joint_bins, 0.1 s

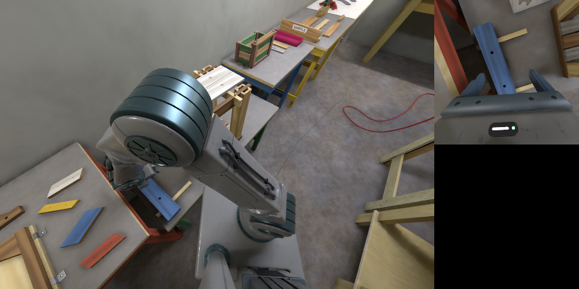R joints -76 31 6 117 -47 25 -96, 193 481 195, 29 19 -94, 61 -79 3, 99. Torso joints 482. Base. Camera -7 154 819, 53 3 -85, 5 -100 0

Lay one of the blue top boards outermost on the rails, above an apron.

119 137 117 127 116 113 132 229 128 128 128 128
